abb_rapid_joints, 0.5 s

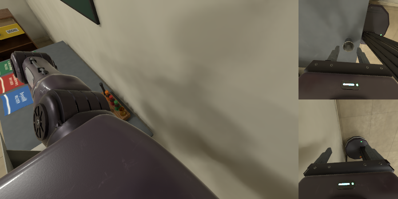R joints 41 130 -85 134 -44 -1 5, 154 -467 251, 0 0 -100, -100 0 0, 110. L joints -42 83 -76 126 36 -36 66, -43 304 88, 0 0 -100, 1 -100 0, 56. Torso joints 901. Base. Head 48 54. Camera 100 54 803, 40 44 -81, 74 -67 0
T_ROB_R: MoveAbsJ [40.7,130.5,-85.1,134.2,-44.5,-0.6,5.1], vmax, fine, tool0;
T_ROB_R: g_MoveTo 110.0;
T_ROB_L: MoveAbsJ [-41.6,83.3,-76.0,125.9,35.5,-35.9,65.9], vmax, fine, tool0;
T_ROB_L: g_MoveTo 55.8;
Set_torso [900.9];
Set_base [0.0,0.0,0.0];
Set_head [47.6,53.9];

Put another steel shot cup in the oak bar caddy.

T_ROB_L: MoveAbsJ [-39.3,78.9,-74.2,120.1,29.3,-35.6,69.0], vmax, fine, tool0;
